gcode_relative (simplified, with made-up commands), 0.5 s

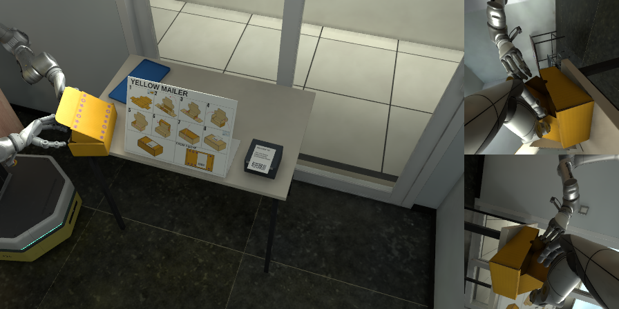R 521 -124 907, 90 19 -38, -17 98 9, 55, tips 12 12 134, 25 83 135, 6 83 135, -12 94 131. L 546 68 890, 92 -7 -38, 4 100 -8, 0, tips 16 -34 134, 24 -49 134, 7 -50 135, -11 -61 131. Base. Camera 1226 -1086 2090, -5 61 -79, 100 7 -1

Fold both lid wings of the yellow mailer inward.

T1 G91 G1 X3.4 Y-77.3 Z2.3 A0.3 B6.0 C-5.9 S95.1
T1 M100 (thumb) -2.7 -17.3 -0.8
T1 M100 (index) -0.4 17.4 0.2
T1 M100 (middle) 0.1 17.5 0.2
T1 M100 (ring) 0.9 18.2 -0.8
T2 G91 G1 X-0.1 Y-0.6 Z0.1
